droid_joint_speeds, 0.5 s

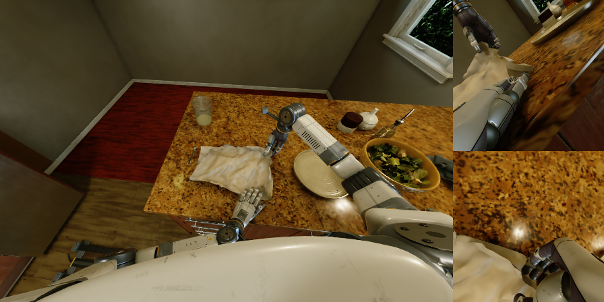R joints 34 41 -33 90 57 -96 65, 514 -264 1018, -45 47 -76, 63 -43 -64, 28, tips 15 25 124, 21 68 125, 4 68 126, -12 69 122, -28 70 109. L joints 15 14 -88 95 -41 -46 74, 301 -151 869, 28 -28 -92, -70 59 -40, 29, tips 56 -104 74, 27 -144 96, 4 -153 102, -18 -145 97, -39 -123 85. Torso joints 894. Base. Head -9 53. Camera 122 -11 1597, 59 -10 -80, -16 -99 0

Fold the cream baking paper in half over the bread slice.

[0.00, 0.00, 0.00, 0.00, 0.00, 0.00, 0.00, 0.88, 0.000, 0.013, 0.000, 0.000, -0.019, 0.000, 0.000, -0.020, 0.000, 0.000, -0.018, 0.000, 0.000, -0.015, 0.000, 0.00, 0.00, 0.00, 0.00, 0.00, 0.00, 0.00, 0.85, 0.000, 0.000, 0.000, 0.000, 0.002, 0.002, 0.000, 0.000, 0.000, 0.000, 0.000, 0.000, 0.000, 0.000, 0.000, 0.000, 0.000, 0.000, 0.000, 0.00, 0.00]
